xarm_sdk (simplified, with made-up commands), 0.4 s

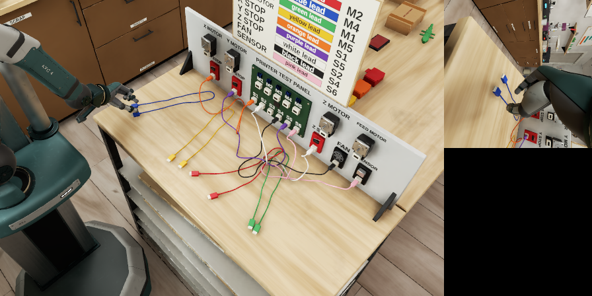R 6 452 55, 42 52 -74, -78 63 0, 16, tips 15 25 124, 15 68 125, 7 44 74. Base. Camera 882 0 1009, -44 43 -78, 71 71 -1
arm.set_servo_cartesian([6.2, 452.0, 55.5, -179.8, 42.0, -128.9])
arm.set_gripper_position(141)
arm.move_thumb(15.1, 25.2, 124.3)
arm.move_index(15.4, 68.4, 125.4)
arm.move_middle(6.5, 43.9, 74.2)
base.move(0.0, 0.0, 0.0)

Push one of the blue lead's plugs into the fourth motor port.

arm.set_servo_cartesian([3.2, 450.1, 33.5, -179.8, 42.0, -128.4])
arm.set_gripper_position(139)
arm.move_thumb(15.6, 25.1, 124.3)
arm.move_index(15.3, 68.6, 125.4)
base.move(-0.1, 0.0, 0.0)
